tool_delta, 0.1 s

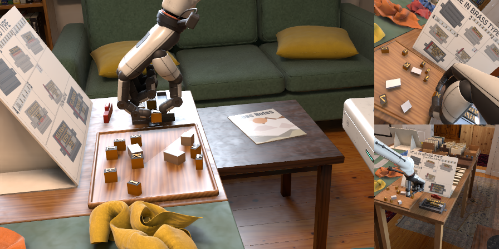R -88 425 1019, 17 98 1, -98 17 -7, 5, tips 25 47 155, 25 85 157, 9 62 95, -14 58 85, -30 57 77. Camera 474, -2 40 91, 100 5 0

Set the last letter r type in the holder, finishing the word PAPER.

R495498487503503514495t501507497i501493497m500500496r500501496l500501498
